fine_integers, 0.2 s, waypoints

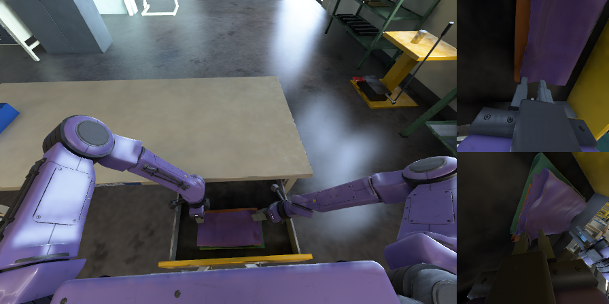R 332 -140 702, 9 65 -76, -55 67 51, 24. L 338 104 710, -20 0 -98, -98 1 20, 24. Base. Head -3 54. Camera 123 -4 1475, 58 -3 -81, -5 -100 0
33203,-14040,70171,-7340,26063,9247,2387,33753,10388,70976,21052,-21308,-2097,2388,0,0,0,-531,9486

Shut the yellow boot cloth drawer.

33594,-14317,70257,-7568,25901,9169,2387,34266,10407,71066,21045,-21300,-2105,2388,3,0,-2,-538,9486
